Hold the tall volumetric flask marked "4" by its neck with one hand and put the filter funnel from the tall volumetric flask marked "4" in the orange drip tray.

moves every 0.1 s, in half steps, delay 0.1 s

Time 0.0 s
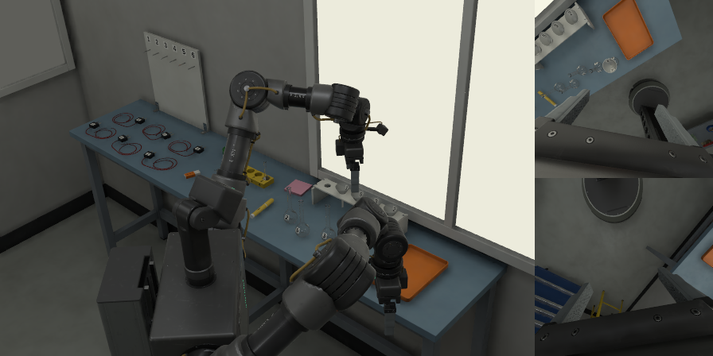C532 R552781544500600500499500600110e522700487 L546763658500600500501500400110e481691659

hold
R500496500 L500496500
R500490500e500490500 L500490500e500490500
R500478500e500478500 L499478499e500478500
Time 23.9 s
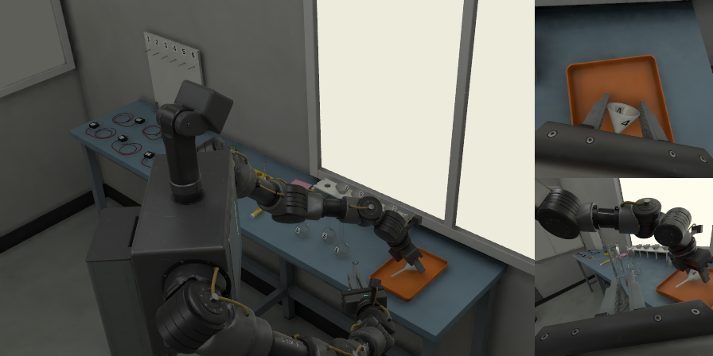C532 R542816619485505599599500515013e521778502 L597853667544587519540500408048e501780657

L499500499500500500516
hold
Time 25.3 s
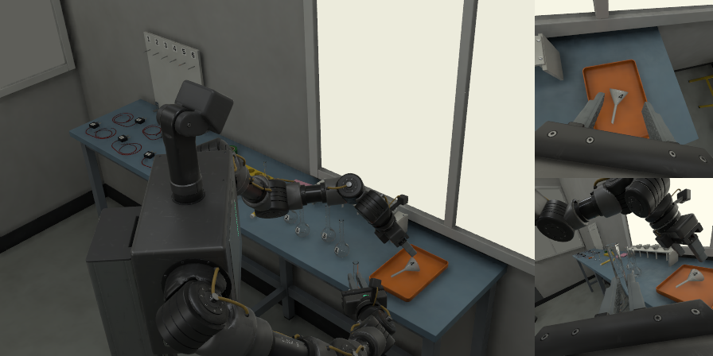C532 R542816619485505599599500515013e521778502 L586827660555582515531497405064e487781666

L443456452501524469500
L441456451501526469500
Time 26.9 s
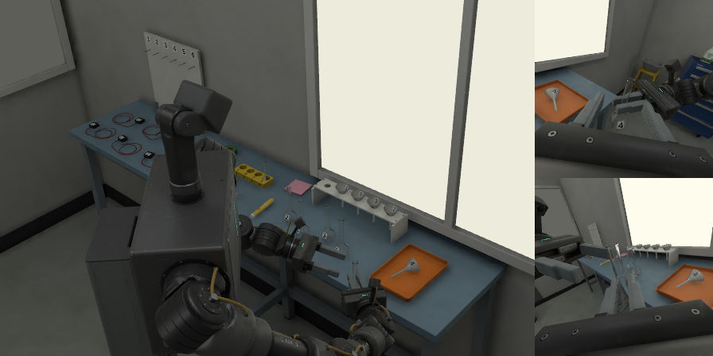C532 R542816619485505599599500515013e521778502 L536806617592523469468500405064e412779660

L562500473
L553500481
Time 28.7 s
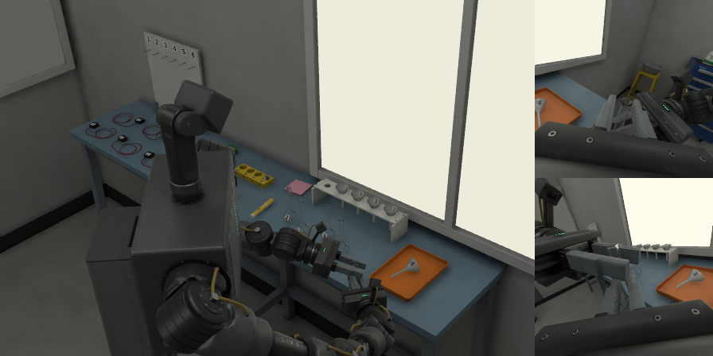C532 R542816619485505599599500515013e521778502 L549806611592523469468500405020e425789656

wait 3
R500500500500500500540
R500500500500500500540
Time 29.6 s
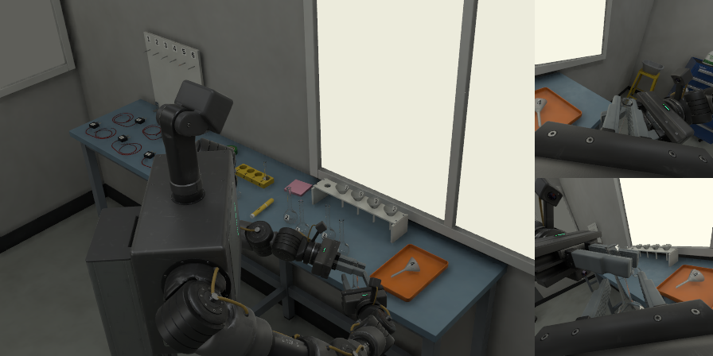C532 R542816619485505599599500515054e521777502 L549806611592523469468500405013e425789656

R499500499
hold
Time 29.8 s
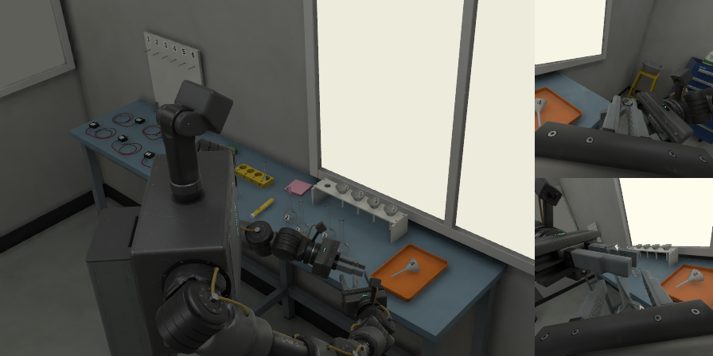C532 R542816619485505599599500515060e521777502 L549806611592523469468500405013e425789656

R503500486 L500500511500498500500
R506500465 L499500531500492500500
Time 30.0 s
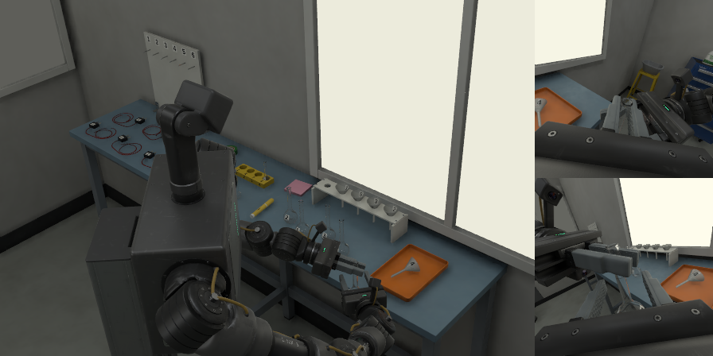C532 R542816618485505599599500515060e521778502 L549806612592522469468500405013e425789656

R511500435 L500502557500484500500
R514500411 L501502581501476499500
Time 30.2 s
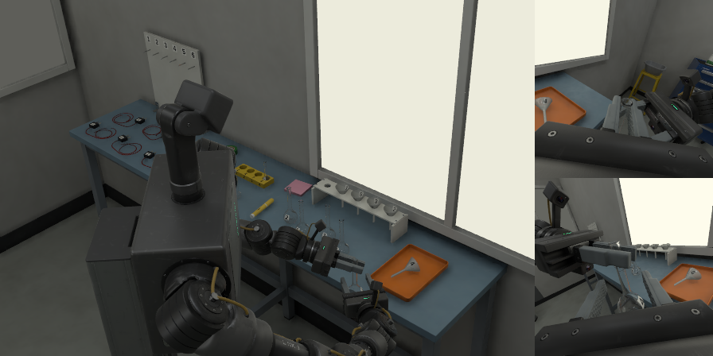C532 R543816614485505599599500515060e522778499 L549806616593523472471500404013e425788656

R516498399 L500502598501472499500
R514498403 L498502608500470500500
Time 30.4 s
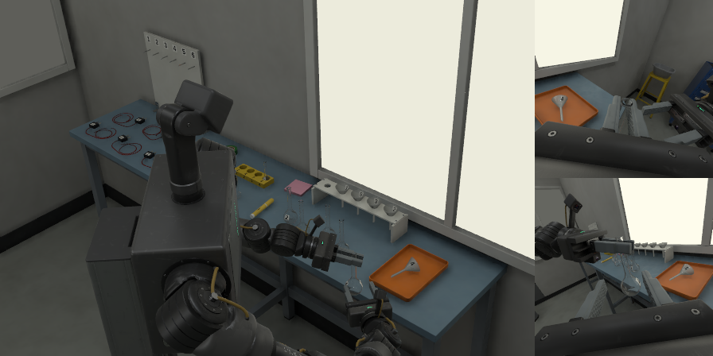C532 R545816605485505599599500515060e523779490 L549807624595522480480500402013e422787656

R513500420 L499502615500468500500
R509500442 L498504619500468500500
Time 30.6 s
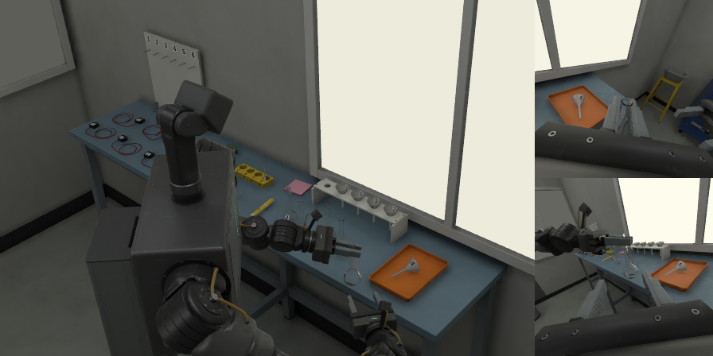C532 R546816595485505599599500515060e524779480 L549807635597523490490500400013e420786657

R504500466 L499504617499466499500
R502500485 L498506613500466500500
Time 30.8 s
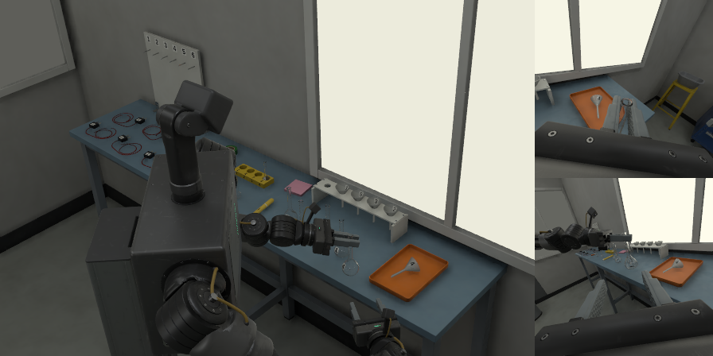C532 R547816590485505599599500515060e525778474 L549807647597522501501500400013e419785657

L501506608500466500500e507506496
L509506601500472500500e517506504
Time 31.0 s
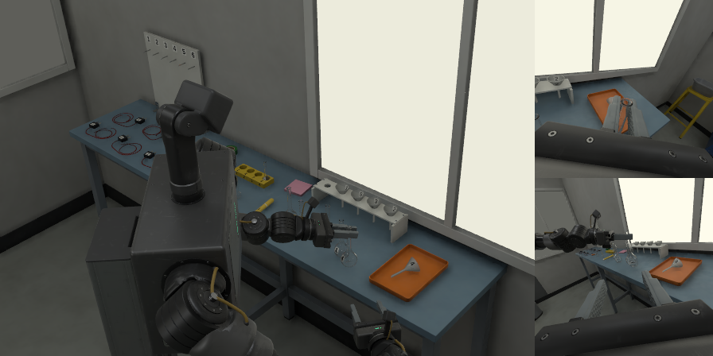C532 R547816589485505599599500515060e525778472 L549808661596522515515500401013e419786656

L522514580500480500500e529510505
L535528550
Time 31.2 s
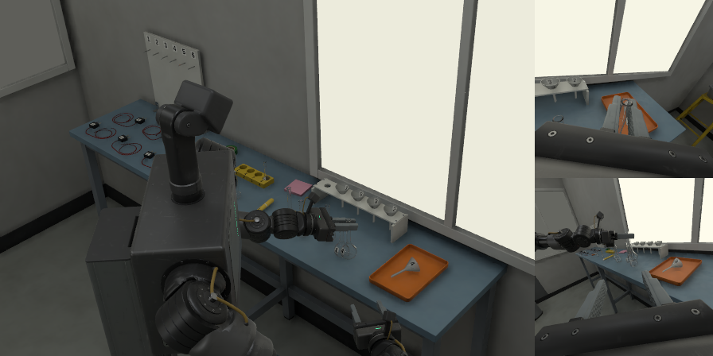C532 R547816589485505599599500515060e525778472 L551809670595522522523500403013e422786657

L537544523
R500500500 L527554508
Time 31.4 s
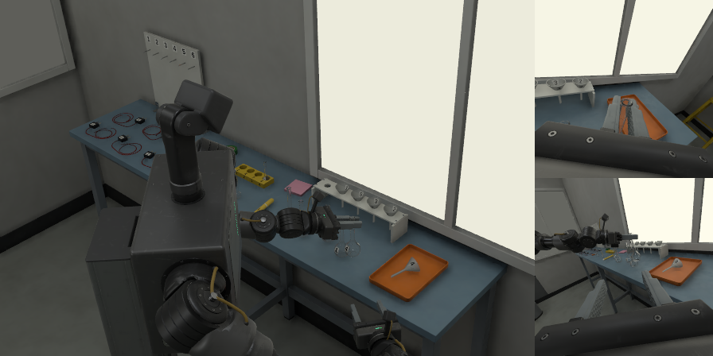C532 R547816589485505599599500515060e525778472 L555813673595522523524500403013e426788657

L514554503
L506546500
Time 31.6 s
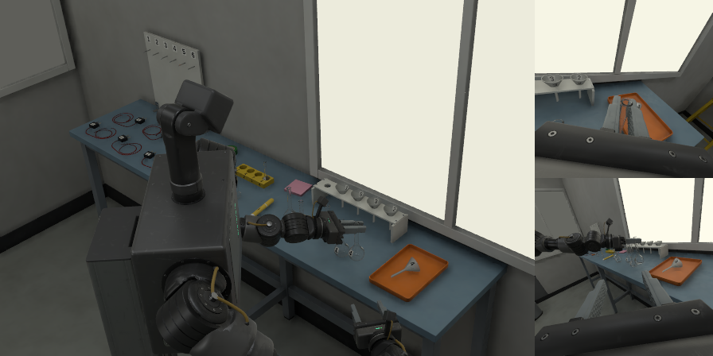C532 R547816589485505599599500515060e525778472 L556818673595522523524500403013e428790656

L503530500
L501514499
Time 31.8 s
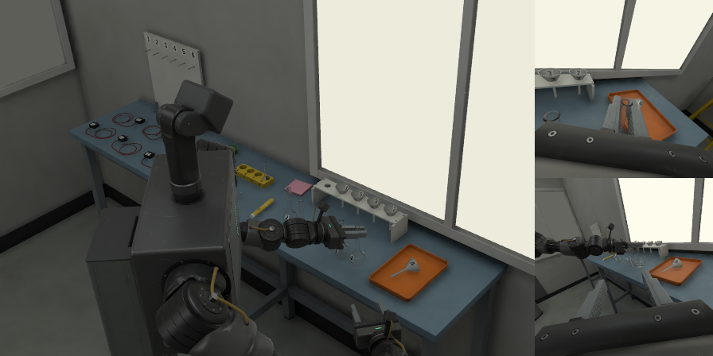C532 R547816589485505599599500515060e525778473 L557822674595522523524500403013e430792654

hold
hold
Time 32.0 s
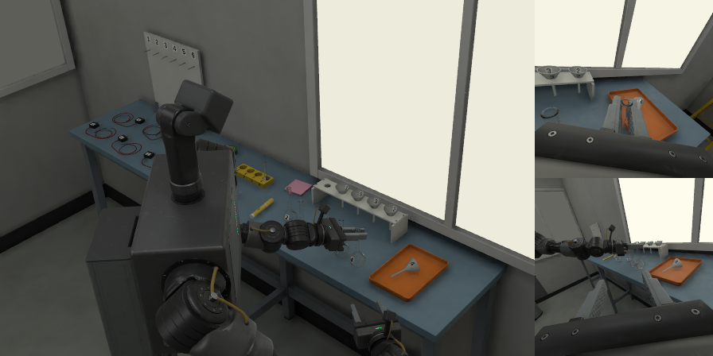C532 R547816589485505599599500515060e525778473 L557823673595522523524500403013e430792654

hold
L500508500
L500518500
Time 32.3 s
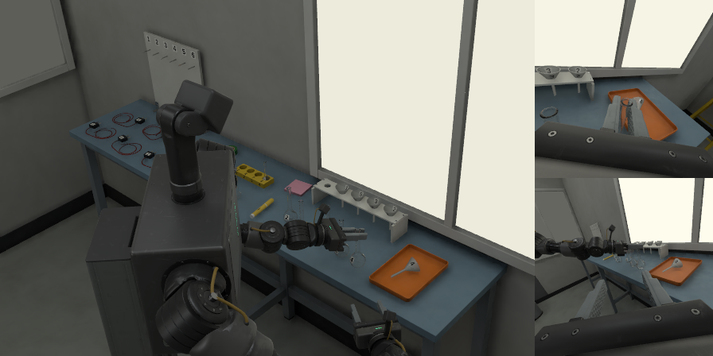C532 R547816589485505599599500515060e525778473 L557823673595522523524500403013e430792654

L500520500
L500516500
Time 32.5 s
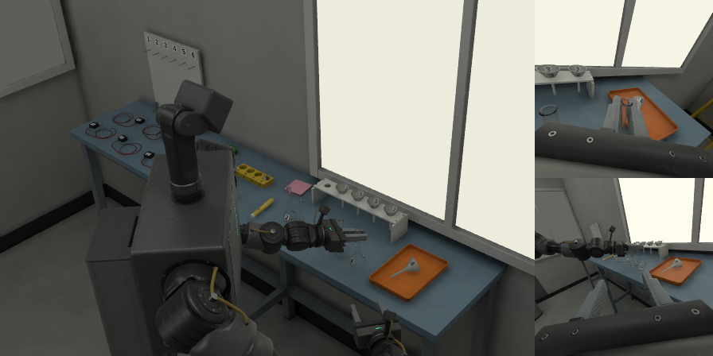C532 R547816589485505599599500515060e525778473 L557825673595522523524500403013e430792653

L500510500
L500508500
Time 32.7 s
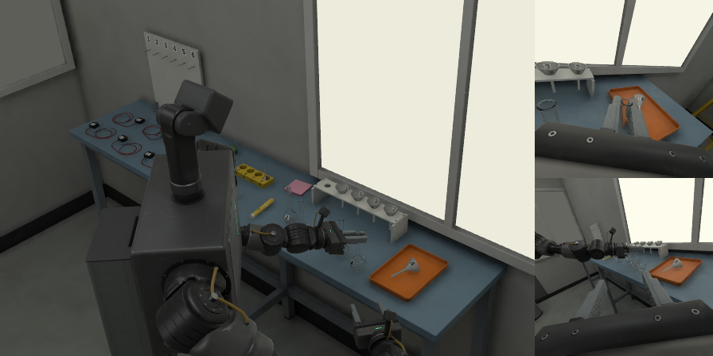C532 R547816589485505599599500515060e525778473 L557827673595522523524500403013e431793652

L500504500
hold
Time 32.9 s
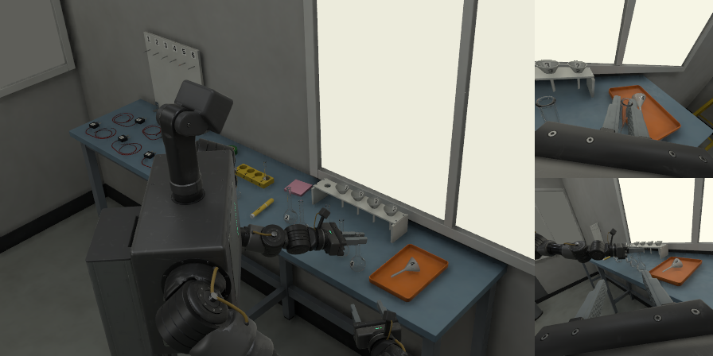C532 R547816589485505599599500515060e525778473 L557827673595522523524500403013e431793652

hold
L500502500500500500532
hold
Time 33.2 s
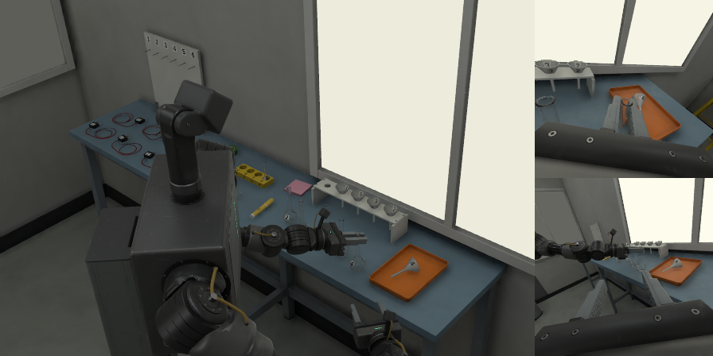C532 R547816589485505599599500515060e525778473 L557827673595522523524500403013e431793652

hold
L500500500
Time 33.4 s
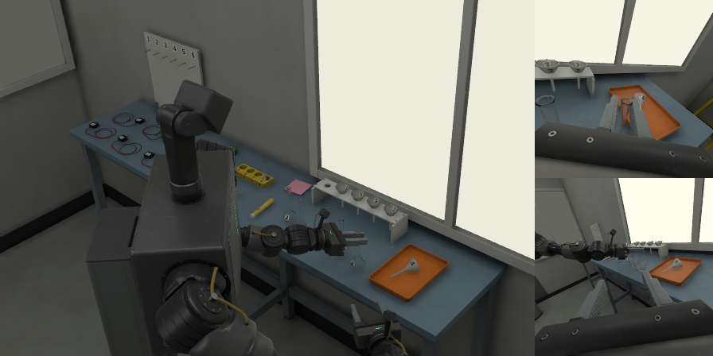C532 R547816589485505599599500515060e525778473 L557828673595522523524500403027e431793652

hold
hold
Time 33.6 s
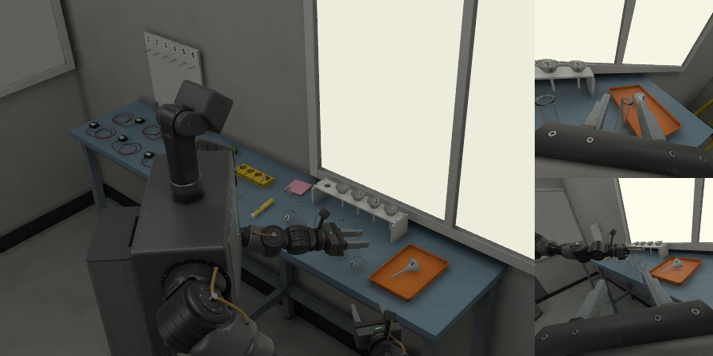C532 R547816589485505599599500515060e525778473 L557828674595522523524500403045e431793652

L489498497
L468494492
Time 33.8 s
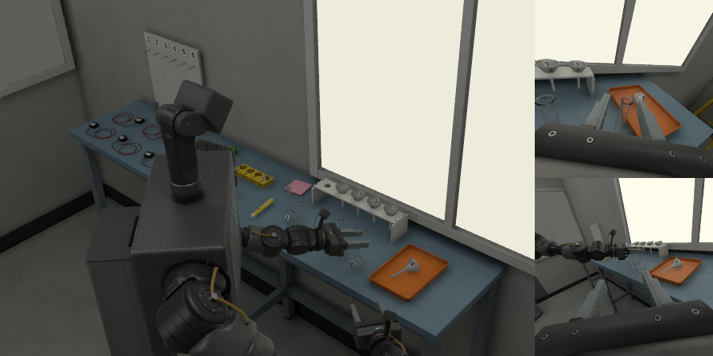C532 R547816589485505599599500515060e525778473 L557828673595522523524500403045e431793652

L441492486
L419488480
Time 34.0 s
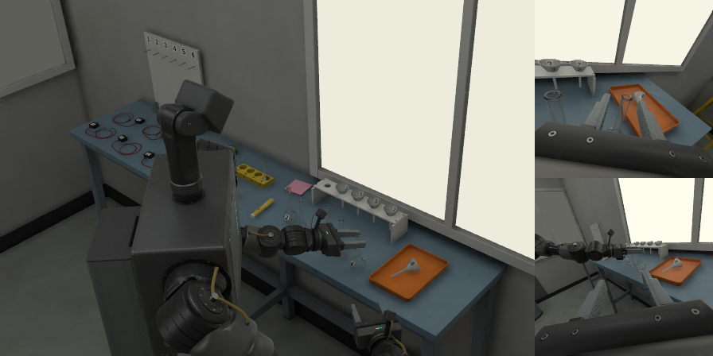C532 R547816589485505599599500515060e525778473 L551827672595522523524500403045e425791651

L410486476
L415486478
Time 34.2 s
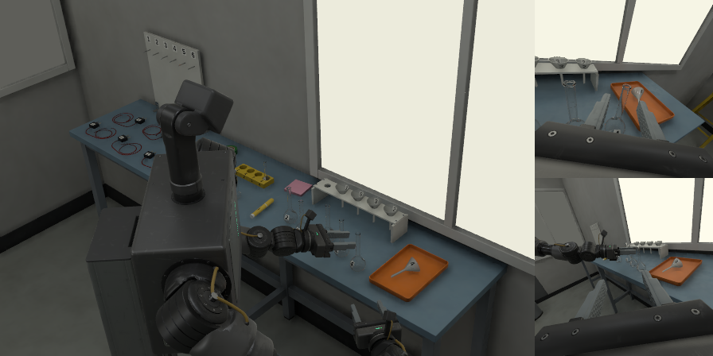C532 R547816589485505599599500515060e525778473 L542825670595522523524500403045e417788650

L430490483
L450494487
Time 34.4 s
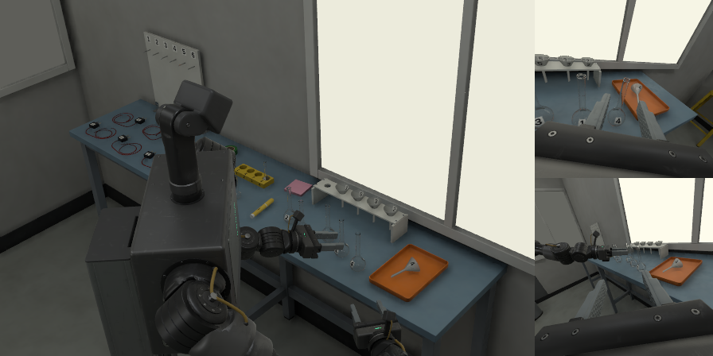C532 R547816589485505599599500515060e525778473 L534824668595522523524500403045e410785648

L469496493
L486498497
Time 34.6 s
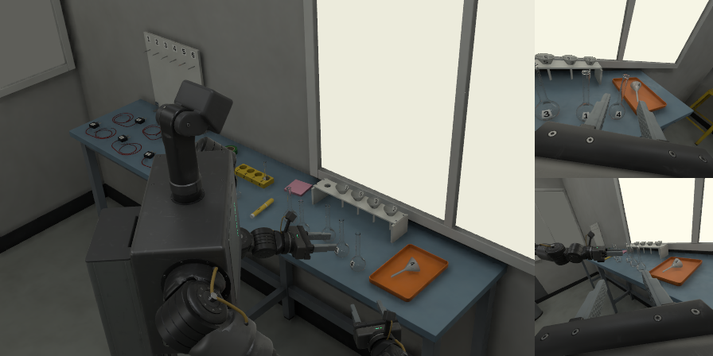C532 R547816589485505599599500515060e525778473 L531824667595522523524500403045e408784648

hold
hold
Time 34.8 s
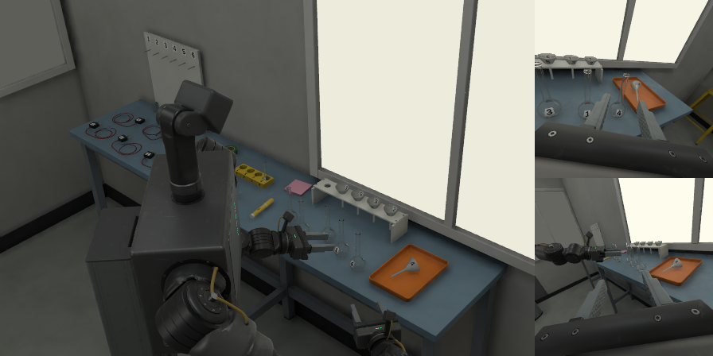C532 R547816589485505599599500515060e525778473 L530824667595522523524500403045e406784647

hold
hold
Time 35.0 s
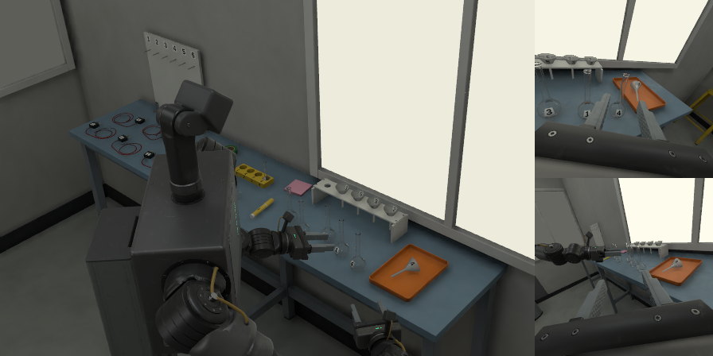C532 R547816589485505599599500515060e525778473 L530824667595522523524500403045e406784647

hold
hold
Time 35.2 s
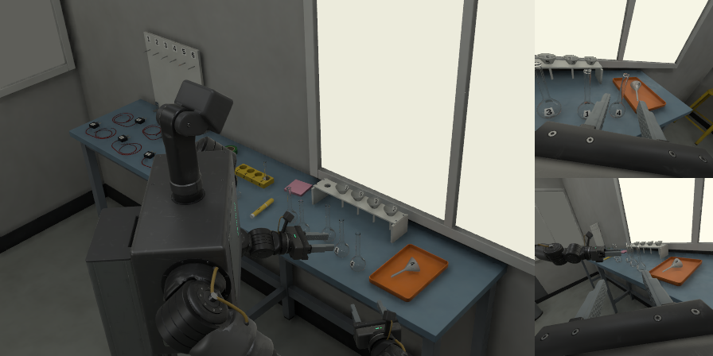C532 R547816589485505599599500515060e525778473 L530824667595522523524500403045e406784647

hold
hold
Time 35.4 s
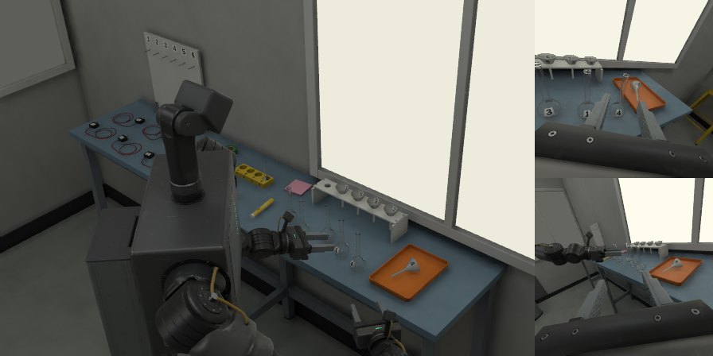C532 R547816589485505599599500515060e525778473 L530824667595522523524500403045e406784647

hold
hold
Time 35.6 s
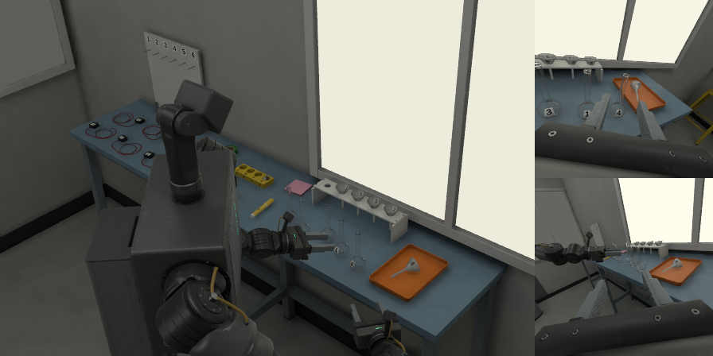C532 R547816589485505599599500515060e525778473 L530824667595522523524500403045e406784647

done
